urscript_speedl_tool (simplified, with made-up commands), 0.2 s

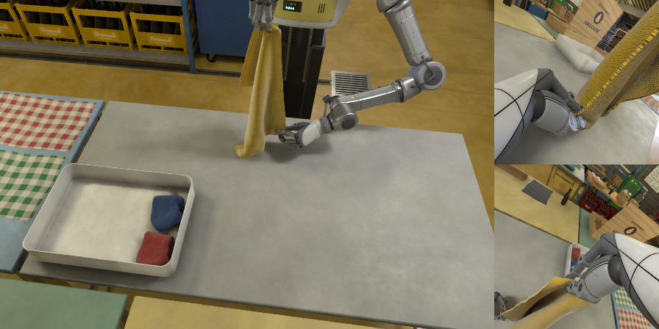R 58 562 928, 0 100 0, -40 0 -92, 0, tips 17 40 134, 26 55 136, 2 55 137, -12 51 131. L 131 996 935, -80 42 42, 47 0 89, 0, tips 17 -40 135, 25 -53 135, 3 -51 136, -11 -50 131. Base. Camera 1065, 1 79 62, 100 -1 0

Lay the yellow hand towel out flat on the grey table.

right: speedl(in_tool([0.000, 0.000, 0.000, 0.00, 0.00, 0.00]), a=5)
right: rq_move(255)
right: set_thumb([0.000, 0.000, 0.000])
right: set_index([0.000, 0.000, 0.000])
right: set_middle([0.000, 0.000, 0.000])
right: set_ring([0.000, 0.000, 0.000])
left: speedl(in_tool([0.000, 0.000, 0.000, 0.00, 0.00, 0.00]), a=5)
left: rq_move(255)
left: set_thumb([0.000, 0.000, 0.000])
left: set_index([0.000, 0.000, 0.000])
left: set_middle([0.000, 0.000, 0.000])
left: set_ring([0.000, 0.000, 0.000])
set_base([0.000, 0.000, 0.00])
